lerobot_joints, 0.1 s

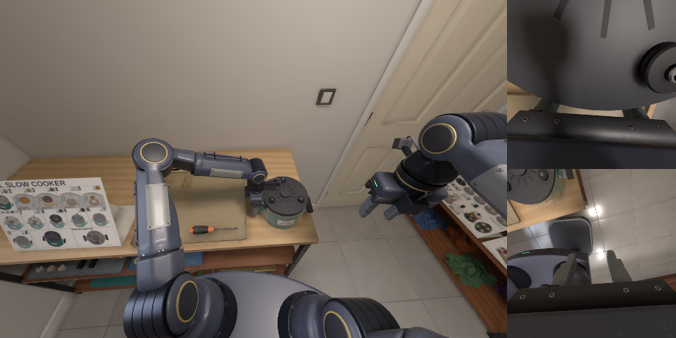R joints -8 -16 4 107 -18 92 11, 279 -263 1222, 0 1 -100, 0 -100 -1, 48. L joints 11 60 47 99 -67 67 -13, 451 43 925, 0 0 -100, -99 -13 0, 81. Torso joints 579. Base. Camera 51 8 1592, 67 7 -74, 11 -99 0
{"right_j1.pos": -7.8, "right_j2.pos": -15.5, "right_j3.pos": 3.7, "right_j4.pos": 106.9, "right_j5.pos": -18.4, "right_j6.pos": 92.3, "right_j7.pos": 11.5, "right_grip.pos": 44, "left_j1.pos": 10.8, "left_j2.pos": 59.7, "left_j3.pos": 47.1, "left_j4.pos": 99.5, "left_j5.pos": -67.1, "left_j6.pos": 66.9, "left_j7.pos": -13.2, "left_grip.pos": 74, "t1.pos": 578.8, "forward.pos": 0.0, "left.pos": 0.0, "turn_left.pos": 0.0}

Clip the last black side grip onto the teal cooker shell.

{"right_j1.pos": -7.8, "right_j2.pos": -15.5, "right_j3.pos": 3.7, "right_j4.pos": 106.9, "right_j5.pos": -18.4, "right_j6.pos": 92.3, "right_j7.pos": 11.5, "right_grip.pos": 44, "left_j1.pos": 10.7, "left_j2.pos": 59.7, "left_j3.pos": 47.1, "left_j4.pos": 99.4, "left_j5.pos": -66.9, "left_j6.pos": 67.0, "left_j7.pos": -13.1, "left_grip.pos": 82, "t1.pos": 578.8, "forward.pos": 0.0, "left.pos": -0.1, "turn_left.pos": 0.0}
